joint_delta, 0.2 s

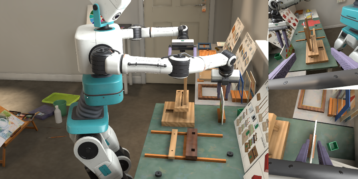R joints 86 16 -93 49 -73 66 -44, 646 -57 126, 13 40 -91, 96 -29 0, 28. L joints 76 50 -74 65 140 -92 90, 495 195 236, -23 -83 -50, -96 27 0, 128. Torso joints 343. Base. Camera 62 -1485 796, 8 92 -38, 99 -11 -4

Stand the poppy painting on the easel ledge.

R501502500503500500502472 B500500500
